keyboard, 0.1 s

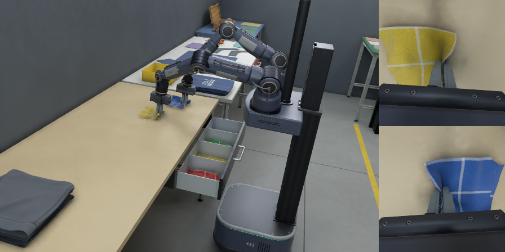R 34 818 2087, -5 100 2, -95 -5 29, 5. L -106 818 1907, -5 100 2, 96 6 -29, 3. Base. Camera 1633, 3 42 91, 100 -8 0

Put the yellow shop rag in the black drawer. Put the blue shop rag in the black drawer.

R> r3 z2 L> r3 x3
